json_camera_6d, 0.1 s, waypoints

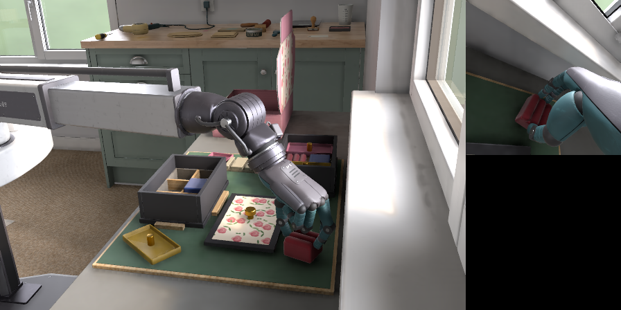R 122 135 828, 5 92 38, 82 18 -54, 48, tips 15 14 122, 24 77 123, 6 77 123, -8 28 66, -17 31 57. Base. Camera 502, -4 -92 -38
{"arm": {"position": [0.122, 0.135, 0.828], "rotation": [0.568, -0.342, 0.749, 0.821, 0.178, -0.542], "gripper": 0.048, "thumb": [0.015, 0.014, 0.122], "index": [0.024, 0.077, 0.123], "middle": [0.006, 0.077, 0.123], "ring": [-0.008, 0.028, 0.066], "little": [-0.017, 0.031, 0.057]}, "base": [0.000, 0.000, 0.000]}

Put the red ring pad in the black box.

{"arm": {"position": [0.101, 0.090, 0.829], "rotation": [0.641, -0.322, 0.697, 0.766, 0.210, -0.608], "gripper": 0.034, "thumb": [0.016, 0.036, 0.117], "index": [0.023, 0.065, 0.122], "middle": [0.006, 0.065, 0.120], "ring": [-0.008, 0.028, 0.064], "little": [-0.016, 0.031, 0.057]}, "base": [0.000, 0.000, 0.000]}
